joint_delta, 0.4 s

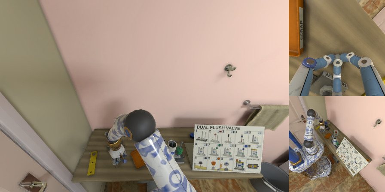R joints -39 41 5 105 -6 34 -53, 398 313 21, 0 0 -100, -18 98 0, 14, tips 0 -12 146, 14 9 146, -14 9 146. Torso joints 532. Base. Camera 29 150 776, 83 -1 -55, -2 -100 0

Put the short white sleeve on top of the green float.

R558410512573502517453486t500512494i484490491m516490491 B500500500
